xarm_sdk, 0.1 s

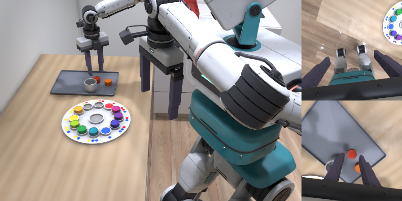R 262 -627 64, 0 1 -100, -100 -9 0, 42. L 304 -30 302, 0 0 -100, 0 -100 0, 128. Base. Camera 660 530 790, -41 -69 -59, -87 50 2
right.set_servo_cartesian([262.2, -626.7, 63.9, -179.9, 0.4, -84.9])
right.set_gripper_position(282)
left.set_servo_cartesian([303.9, -29.8, 301.7, 179.9, 0.0, 0.1])
left.set_gripper_position(850)
base.move(0.0, 0.0, 0.0)

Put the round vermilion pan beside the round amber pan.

right.set_servo_cartesian([262.3, -626.2, 64.0, -179.9, 0.0, -84.8])
base.move(-0.2, 0.0, 0.0)
